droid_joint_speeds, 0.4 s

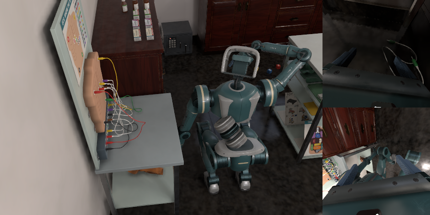R joints -25 131 53 120 -23 60 -142, 323 -87 807, -5 60 -80, 17 -79 -59, 110. L joints -1 21 -80 14 0 -49 -13, 27 554 79, -11 82 -56, 99 4 -14, 110. Torso joints 11. Base. Camera -1340 542 2028, 73 -4 -68, -9 -100 -4

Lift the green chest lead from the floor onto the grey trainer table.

[0.00, 0.00, 0.00, 0.00, 0.00, 0.00, 0.00, 0.00, 0.00, 0.00, 0.00, 0.00, 0.00, 0.00, 0.00, 0.00, 0.000, 0.055, 0.020, 0.000]
